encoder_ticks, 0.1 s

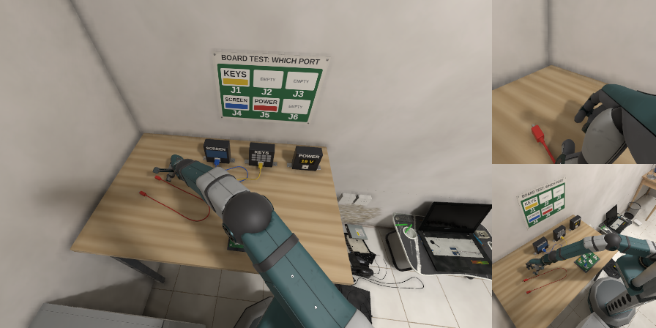R joints -77 66 58 6 48, 207 798 44, -36 44 -83, 76 65 2, 19, tips 17 23 107, 17 70 108, 6 43 74. Torso joints 637. Base. Head 38 51. Camera 0 221 733, 50 39 -77, 61 -79 0
1171,2799,2708,2120,2590,19,17,23,107,17,70,108,6,43,74,637,0,0,2048,2480,2624

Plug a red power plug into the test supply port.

1169,2809,2695,2124,2592,18,17,23,107,16,70,108,6,44,75,638,0,0,2048,2479,2623
